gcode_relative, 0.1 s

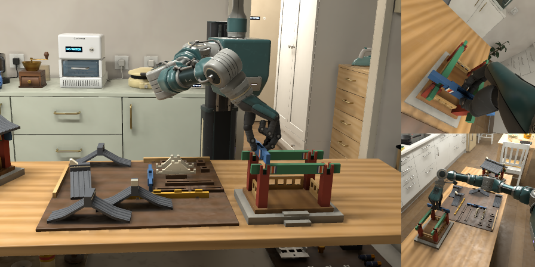R 667 -194 173, 4 0 -100, 20 98 0, 11, tips 15 33 124, 23 59 125, 6 59 125, -10 43 56, -22 42 51. Base. Camera 1632 -698 480, -91 32 -25, 33 94 3

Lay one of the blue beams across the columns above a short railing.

G91 G1 X0.1 Y-0.5 Z-1.6 A0.3 B0.5 C0.1 S0.0
